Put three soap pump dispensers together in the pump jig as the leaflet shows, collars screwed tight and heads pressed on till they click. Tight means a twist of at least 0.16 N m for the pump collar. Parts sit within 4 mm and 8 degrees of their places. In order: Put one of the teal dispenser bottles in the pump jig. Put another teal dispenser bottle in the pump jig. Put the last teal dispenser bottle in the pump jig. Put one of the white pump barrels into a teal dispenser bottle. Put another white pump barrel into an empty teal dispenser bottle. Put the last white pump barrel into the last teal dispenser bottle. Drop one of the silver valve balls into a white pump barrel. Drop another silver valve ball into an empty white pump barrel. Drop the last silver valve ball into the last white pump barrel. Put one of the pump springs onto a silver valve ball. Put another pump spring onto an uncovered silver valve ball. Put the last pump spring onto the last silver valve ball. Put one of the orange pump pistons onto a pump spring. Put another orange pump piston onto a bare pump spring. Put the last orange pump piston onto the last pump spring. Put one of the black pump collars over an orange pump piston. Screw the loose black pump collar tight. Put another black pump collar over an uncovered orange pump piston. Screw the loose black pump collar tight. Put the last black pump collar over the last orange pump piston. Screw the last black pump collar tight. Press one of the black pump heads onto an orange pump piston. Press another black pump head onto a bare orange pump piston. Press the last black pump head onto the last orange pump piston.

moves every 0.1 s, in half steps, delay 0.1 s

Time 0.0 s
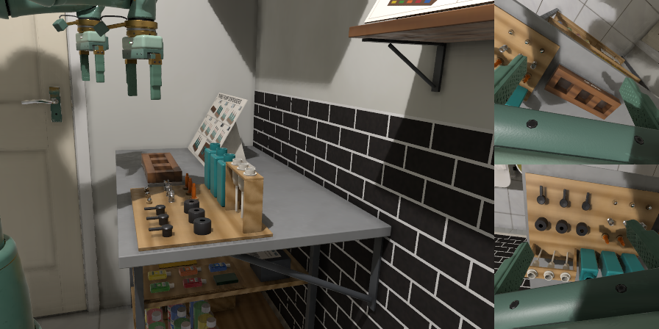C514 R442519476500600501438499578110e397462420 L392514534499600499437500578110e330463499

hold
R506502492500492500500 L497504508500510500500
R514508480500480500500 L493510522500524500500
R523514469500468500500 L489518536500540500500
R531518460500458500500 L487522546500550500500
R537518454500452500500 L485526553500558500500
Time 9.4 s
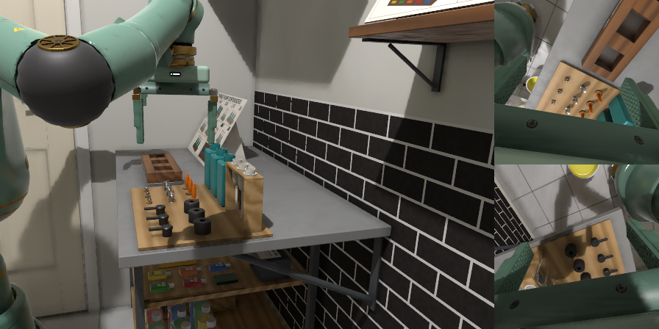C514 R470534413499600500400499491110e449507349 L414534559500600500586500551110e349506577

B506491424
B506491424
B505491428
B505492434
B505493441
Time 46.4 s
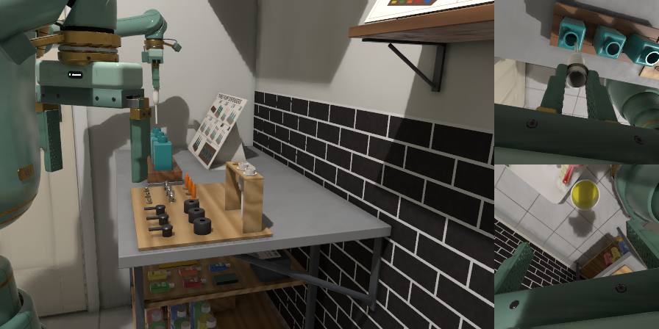C514 R456534364499600500404499529110e412507313 L419521613500600500530500405023e358480576

hold
hold
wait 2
L500498500
L502518499
L506552498
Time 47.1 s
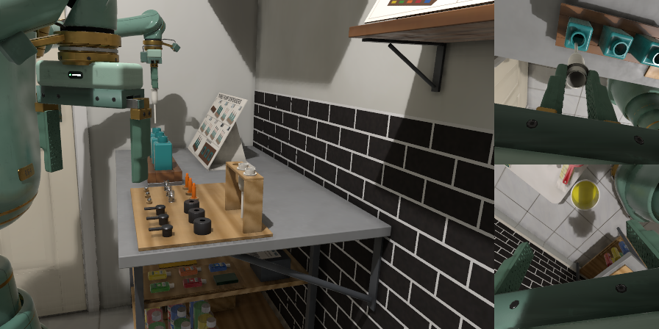C514 R456534364499600500404499529110e412507313 L419522613500600500530500405023e358480576

L506576498
L504578499
L502572499
L500564500
L498560501
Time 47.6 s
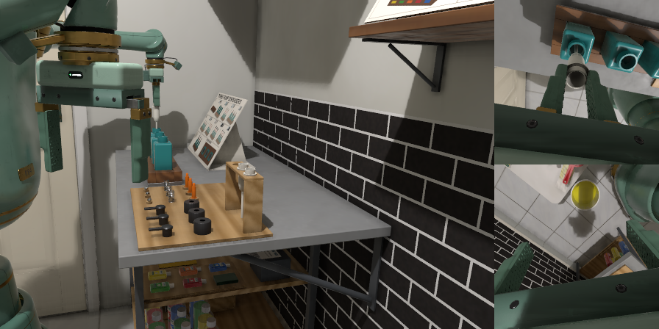C514 R456534364499600500404499529110e412507313 L420541613500600500530500405023e358481576

L498562501
L498556501
L501544502
L500530500
L498518501
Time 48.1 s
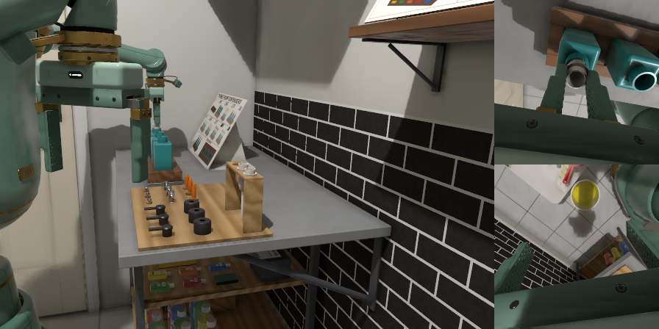C514 R456534364499600500404499529110e412507313 L420556613500600500530500405023e360482576

L498508501
hold
hold
L500500500500500500515
hold
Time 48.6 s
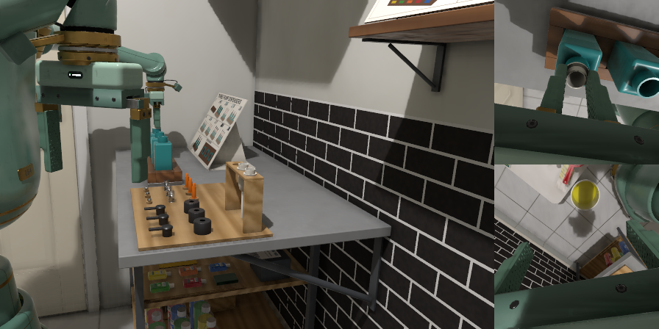C514 R456534364499600500404499529110e412507313 L420557613500600500530500405039e360483576

hold
hold
L500490497
L502470496
L511460477
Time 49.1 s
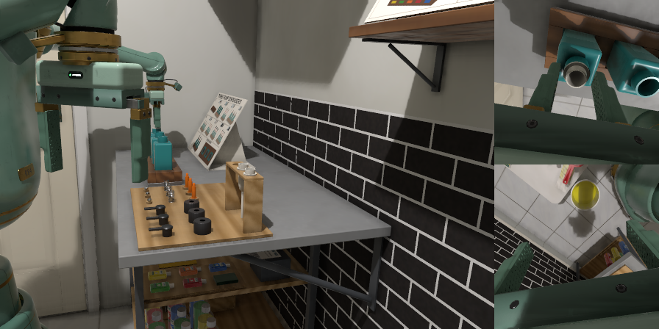C514 R456534364499600500404499529110e412507313 L420555613500600500530500405038e359482576

L531462447
L545474424
L553490411
L554500407
L556504406
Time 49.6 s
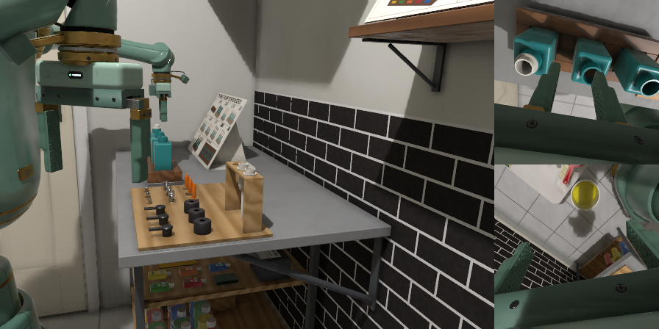C514 R456534364499600500404499529110e412507313 L432549593500600501530501405038e362482576

L556504406
L556504406497500500500
L556502406
L554504407
L554504407e567518492
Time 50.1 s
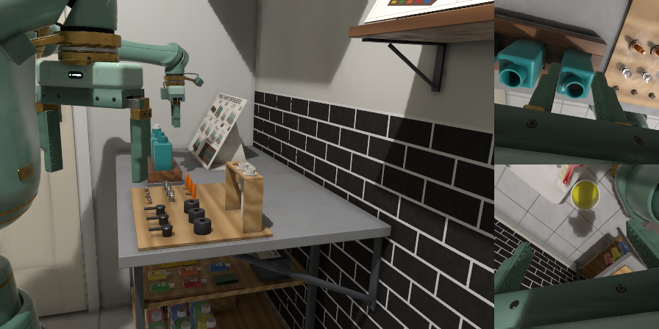C514 R456534364499600500404499529110e412507313 L447550568500600500530500405038e375488576

L554504407
L556502406
L556504406
L556502406
L554502407
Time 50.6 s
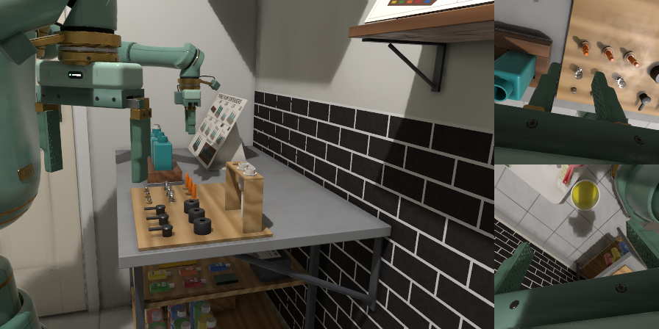C514 R456534364499600500404499529110e412507313 L464552540500600500530501405038e395493570

L554502407
L554504407
L554504407499498498500
L554502407
L554502407
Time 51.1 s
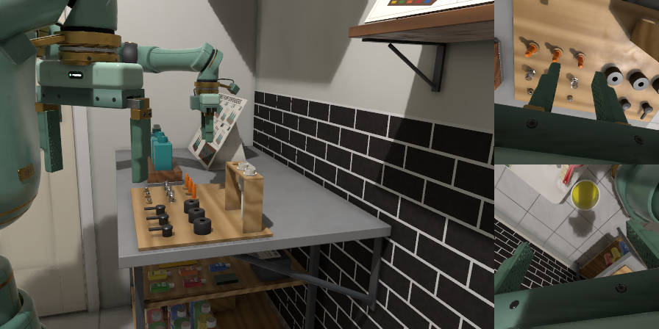C514 R456534364499600500404499529110e412507313 L479553515500600500531500405038e416497557

L554504407
L554504407
L554502407
L554502407
L554504410
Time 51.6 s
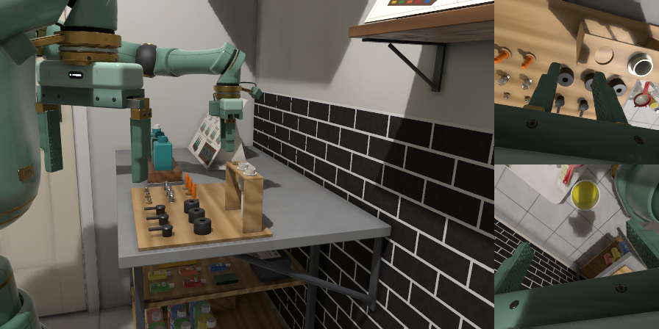C514 R456534364499600500404499529110e412507313 L492554493500600500531500405038e434498536

L548502421
L535500443499500498500
L521500466
hold
L502500499
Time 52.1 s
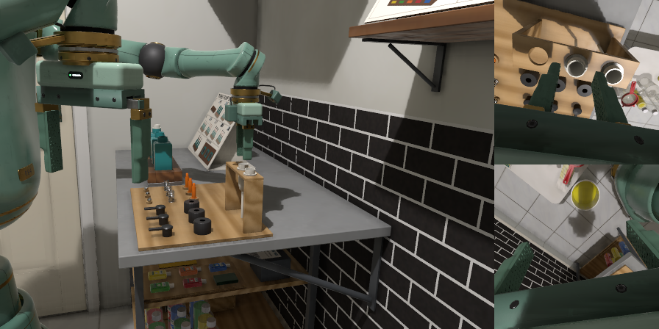C514 R456534364499600500404499529110e412507313 L500554479500600500531500405038e440498520

hold
hold
L498516501
L497532503
L497530503
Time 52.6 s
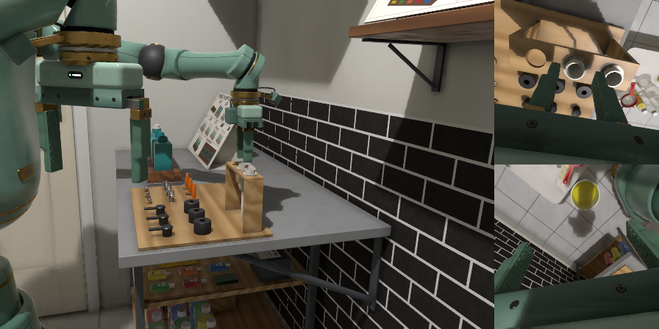C514 R456534364499600500404499529110e412507313 L500558479500600500531500405038e440500520

L498516501
L498506501
hold
hold
L500498500500500500462
hold
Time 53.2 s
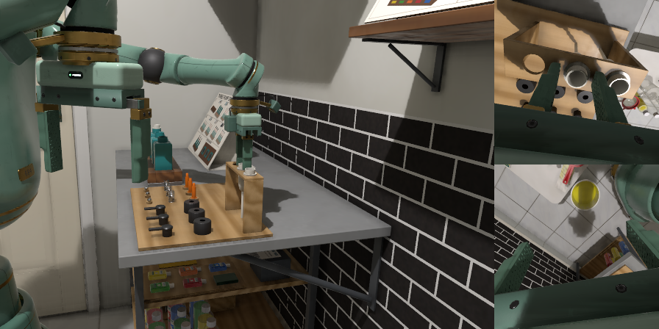C514 R456534364499600500404499529110e412507313 L500560480500600500531500405038e439502520

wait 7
L499498498
hold
hold
hold
L498480501
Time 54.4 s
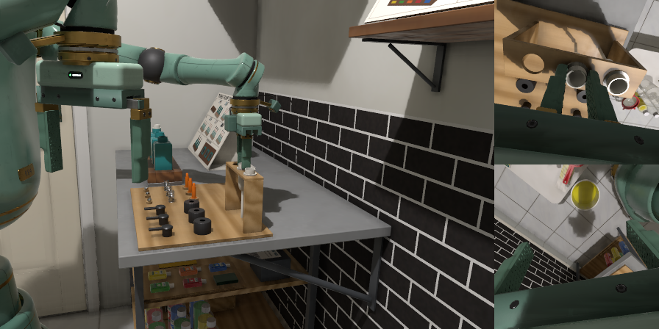C514 R456534364499600500404499529110e412507313 L500560479500600500531500405023e440501520

L497456500
L497428500e507454508
L497406500
L498392501
L498390501
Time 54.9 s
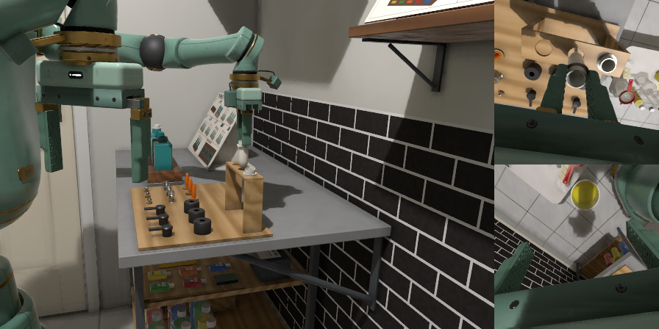C514 R456534364499600500404499529110e412507313 L500540480501600500531500405023e441490522

L497392503
L491398511
L472426538
L453458568
L443484587
